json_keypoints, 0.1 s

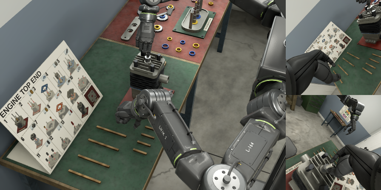R 530 -49 1070, 2 4 -100, -27 96 3, 7, tips 11 25 104, 15 52 105, 6 37 62, -8 34 55, -18 33 49. L 453 288 1072, 0 0 -100, -96 26 0, 14, tips 13 -20 105, 13 -58 106, 5 -36 62, -8 -34 56, -18 -33 50. Base. Camera 150 930 1954, 26 -63 -73, -92 -38 1
{"right": {"points": [527.5, -54.5, 1190.3, 533.9, -62.4, 1069.9, 526.7, -36.3, 1070.9], "thumb": [11.3, 24.8, 104.3], "index": [14.8, 52.2, 105.3], "middle": [5.7, 36.7, 61.9], "ring": [-8.0, 34.1, 54.6], "little": [-18.0, 33.1, 49.1]}, "left": {"points": [453.1, 287.9, 1191.5, 436.5, 292.2, 1071.5, 469.5, 283.2, 1071.5], "thumb": [12.9, -20.5, 104.6], "index": [12.9, -58.1, 105.7], "middle": [5.2, -36.5, 61.9], "ring": [-8.4, -34.0, 55.7], "little": [-17.6, -33.2, 50.2]}, "base": [0.0, 0.0, 0.000]}

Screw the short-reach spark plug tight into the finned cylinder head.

{"right": {"points": [527.5, -55.3, 1190.0, 534.0, -63.4, 1069.7, 526.7, -36.9, 1070.6], "thumb": [12.9, 24.8, 104.3], "index": [13.2, 53.5, 105.2], "middle": [5.7, 36.8, 62.4], "ring": [-8.1, 34.2, 54.6], "little": [-17.8, 33.2, 49.2]}, "left": {"points": [452.9, 287.6, 1191.6, 436.4, 292.0, 1071.6, 469.3, 283.0, 1071.6], "thumb": [13.3, -20.7, 104.6], "index": [12.8, -57.9, 105.7], "middle": [5.1, -35.8, 61.5], "ring": [-8.4, -34.0, 55.1], "little": [-17.4, -33.2, 50.3]}, "base": [-0.1, -0.1, 0.000]}
